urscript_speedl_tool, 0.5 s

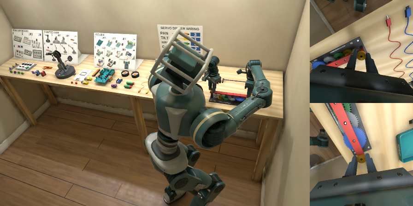R 461 985 1121, -1 100 -1, 53 1 85, 25. L 246 987 1206, 0 100 0, -49 0 87, 25. Base. Camera 1067, -9 66 75, 99 14 0

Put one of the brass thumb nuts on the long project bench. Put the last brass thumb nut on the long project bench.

speedl(in_tool([0.001, 0.001, -0.001, 0.00, 0.00, -1.96]), a=5) # right
rq_move(217) # right
speedl(in_tool([0.001, 0.000, -0.001, 0.00, -0.01, -1.91]), a=5) # left
rq_move(217) # left
set_base([0.000, 0.000, 0.000])
